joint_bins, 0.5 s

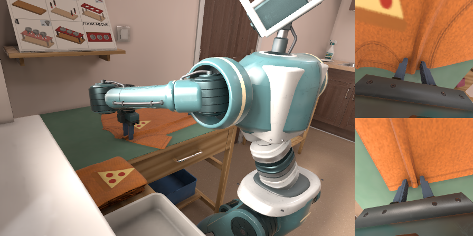R joints 77 27 -92 62 84 -78 -62, 578 -201 15, 0 1 -100, 99 11 0, 31. L joints 77 39 -92 80 81 -78 -42, 526 228 14, 0 0 -100, -99 -11 0, 33. Torso joints 353. Base. Camera -337 637 516, 72 -57 -39, -60 -80 7

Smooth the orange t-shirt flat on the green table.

128 129 128 130 128 129 129 38 128 128 128 128 128 128 128 37 128 128 128 128
